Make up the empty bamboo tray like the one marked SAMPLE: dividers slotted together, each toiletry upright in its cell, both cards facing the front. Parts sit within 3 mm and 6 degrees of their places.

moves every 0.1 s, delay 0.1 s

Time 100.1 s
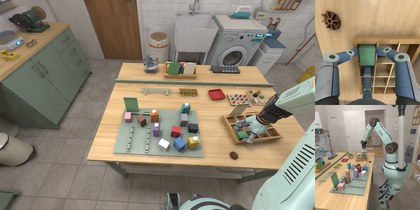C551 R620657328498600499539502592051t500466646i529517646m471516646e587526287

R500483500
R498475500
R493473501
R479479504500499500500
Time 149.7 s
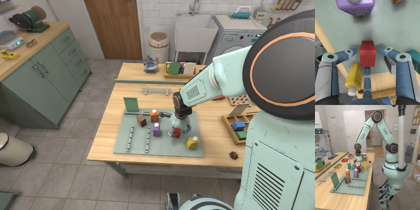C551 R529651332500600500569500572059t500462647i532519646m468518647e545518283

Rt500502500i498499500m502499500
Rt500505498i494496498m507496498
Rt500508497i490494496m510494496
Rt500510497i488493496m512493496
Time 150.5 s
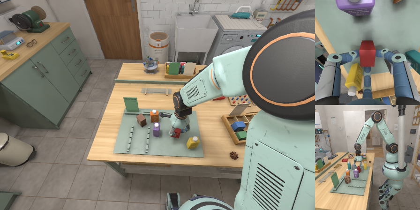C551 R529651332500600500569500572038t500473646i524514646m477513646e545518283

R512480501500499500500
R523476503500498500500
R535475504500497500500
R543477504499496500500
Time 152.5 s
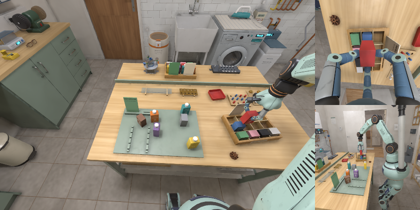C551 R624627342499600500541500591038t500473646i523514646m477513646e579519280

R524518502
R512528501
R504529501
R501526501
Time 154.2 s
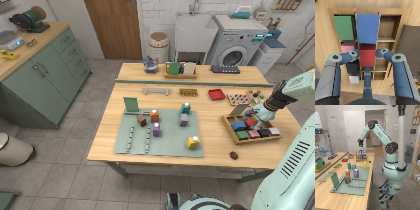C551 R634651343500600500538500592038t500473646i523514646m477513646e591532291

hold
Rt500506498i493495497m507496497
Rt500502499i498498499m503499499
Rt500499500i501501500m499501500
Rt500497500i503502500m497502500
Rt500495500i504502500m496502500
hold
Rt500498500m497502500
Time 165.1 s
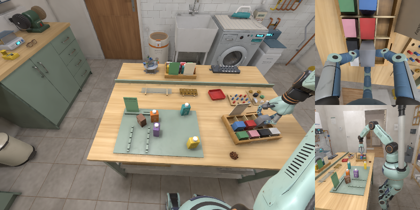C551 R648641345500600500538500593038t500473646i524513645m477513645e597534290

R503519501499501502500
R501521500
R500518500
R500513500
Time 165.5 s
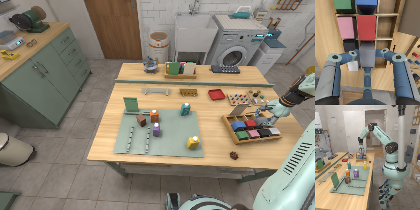C551 R649648345497600498539503592038t500473646i524513645m477513645e600539293

R500507500
hold
hold
Rt500506498i494496498m505497498
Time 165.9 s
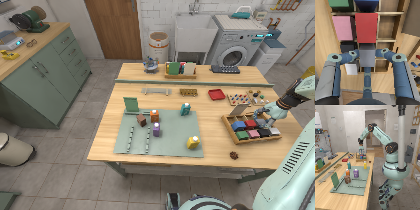C551 R649652345497600498539503592039t500472646i524514645m477513645e601541294

Rt500502499i498499499m502499499
Rt500499500i501501500m499501500
Rt500497500i503501500m497501500
Rt500496500i503502500m497502500
hold
Rt500498500m498501500
Ri501501501m498501501
Rt500499500i502501501m498501501
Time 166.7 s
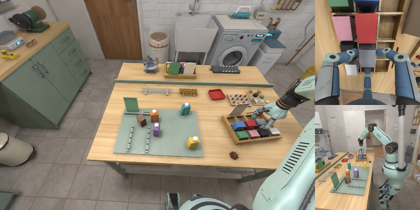C551 R649652345497600498539503592048t500467646i528516646m473516646e601541294

Rm498501501
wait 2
R500492500t500496500i503502500m496502500
R499483500
R496475500500501500500i503502500m497502500
R490471500500502500500
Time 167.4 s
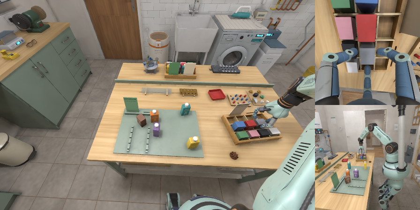C551 R649648345497600498539503592056t500464646i531518647m469518646e600539293

R475471501500504500500
R461473502500507500500
R452476502500508500500
R449479502500508500500
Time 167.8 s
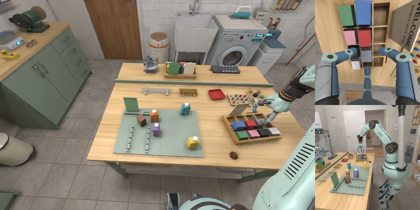C551 R639636346498600499545502589059t500463646i533519647m468519646e592530289

R447484502500509501500
R447489502500510501500
R446495502500509500500
R445499502500509500500
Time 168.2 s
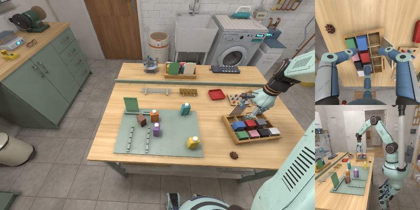C551 R616629346498600499557502582059t500463646i533519647m468519646e579521283

R445501503500509501500
R445501503500510501500
R445502502500510500500
R445502502500509500500
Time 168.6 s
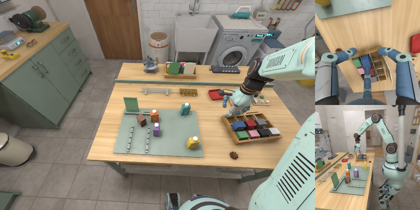C551 R592629347498600500568502574059t500463646i533519647m468519646e568517280

R446502502500509501500
R445501502500510501500
R445501502500509501500
R445502503501509500500
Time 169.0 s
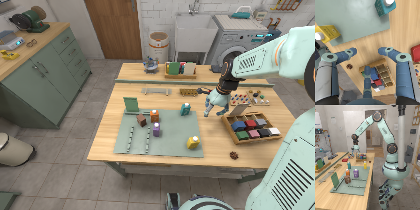C551 R568629348499600500578501563059t500463646i533519647m468519646e560515278

R444502503501510500500
R445502502500510501500
R445501502500509501500
R446502503500509501500
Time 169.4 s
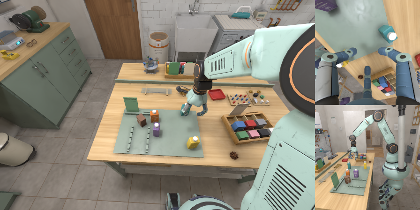C551 R544630348499600500586500551059t500463646i533519647m468519646e553515279

R445502502500510501500
R444502502500510500500
R444501502500509500500
R444502502500509501500
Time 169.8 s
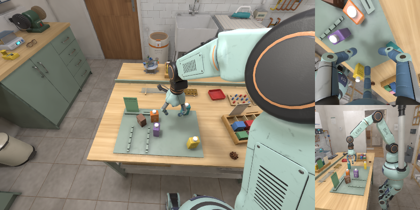C551 R520631349500600500592500539059t500463646i533519647m468519646e544518282

R445502503500510501500
R446504502500510500500
R449511502500509500500
R454518502500508501500
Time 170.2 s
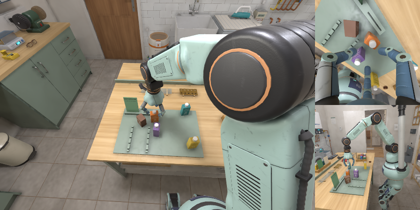C551 R495632350501600500597499525059t500463646i533519647m468519646e533523287

R464520502500506501500
R475518501501504501500
R487511500
hold
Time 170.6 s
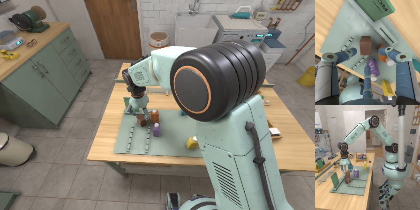C551 R479640350501600500599500515059t500463646i533519647m468519646e523531291

hold
hold
hold
R501508500
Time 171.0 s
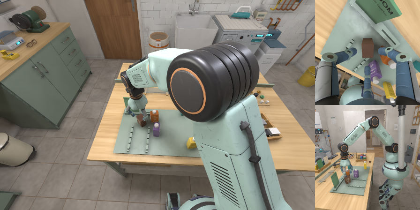C551 R478641350500600500599500515059t500463646i533519647m468519646e523531292

R502515500
R502519500
R501518500
R500515500
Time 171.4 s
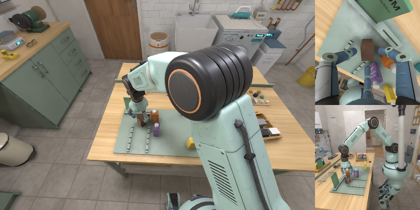C551 R479646350500600500599500515059t500463646i533519647m468519646e522533293

R500511500
hold
hold
R500500500
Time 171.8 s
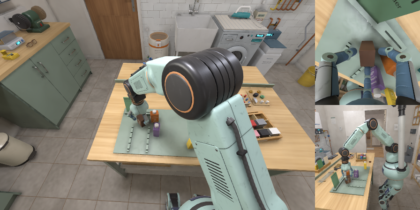C551 R479651350500600500599500515059t500463646i533519647m468519646e521535295

hold
Rt500505500i495497500m505497500
Rt500511500i490494500m510494500
Rt500511500i490494500m510494500
Rt500502500i496498499m504498499
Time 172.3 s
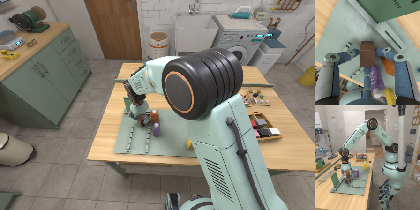C551 R479651350500600500599500515044t500470646i526515647m474515647e521535295

Rt500504498i493496497m507496497
Rt500508497i489494495m511494495
Ri491494496m509495496
Rm508495497
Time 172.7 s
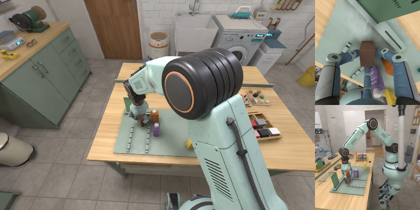C551 R479651350500600500599500515038t500472646i523514646m477513645e521535295

Ri492495497
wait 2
R500493500
R501483500
R504471499
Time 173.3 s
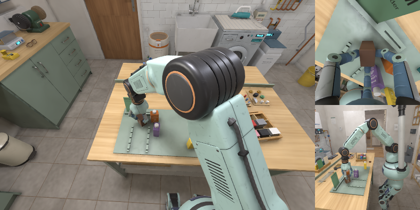C551 R479649350500600500599500515038t500472646i523514646m477513645e521535295

R508461499499499500500
R513452500499498500500
R518449500500497500500
R527457499500496500500
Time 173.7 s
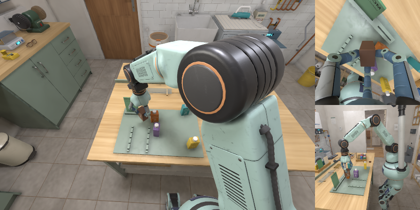C551 R483631350500600500598500517038t500472646i523514646m477513645e526527289

R536468499500494499500
R546481499499493499500i492494497
R553492499499492499500
R555500499500491500500
